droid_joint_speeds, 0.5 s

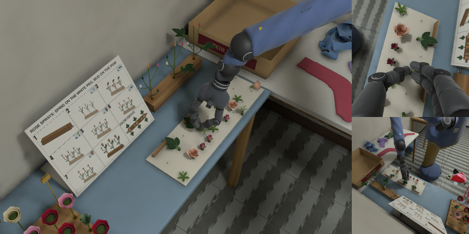R joints 47 124 -79 115 -36 14 137, 348 -826 70, 36 7 -93, 65 -73 20, 0, tips 0 -12 176, 15 8 177, -15 13 178. Torso joints 622. Base. Camera 730 -60 1183, -22 -58 -78, -94 35 0

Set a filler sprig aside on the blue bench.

[-0.01, 0.07, 0.13, 0.02, -0.09, 0.08, 0.03, 1.00, 0.000, 0.000, 0.000, 0.000, 0.000, 0.000, 0.000, 0.000, 0.000, 0.000, 0.000, 0.000, 0.000]
